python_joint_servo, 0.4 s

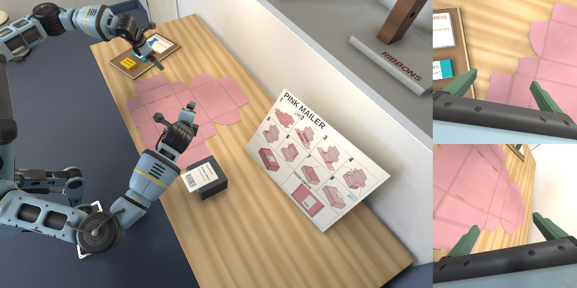R joints 104 47 -65 83 -78 53 -108, 673 -199 942, 42 68 -60, 51 37 78, 110. L joints 121 33 -91 75 -106 72 -135, 704 230 886, 41 1 -91, 1 -100 0, 110. Torso joints 349. Base. Camera 482 -763 1694, 26 48 -84, 88 -47 0
right.servo_j([1.814, 0.823, -1.141, 1.454, -1.355, 0.923, -1.889])
right.gripper.move(0.110)
left.servo_j([2.120, 0.579, -1.595, 1.301, -1.853, 1.249, -2.360])
left.gripper.move(0.110)
torso.move(0.349)
base.move(0.000, 0.000, 0.000)

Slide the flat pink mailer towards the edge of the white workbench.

right.servo_j([1.992, 0.710, -1.355, 1.407, -1.601, 1.080, -2.102])
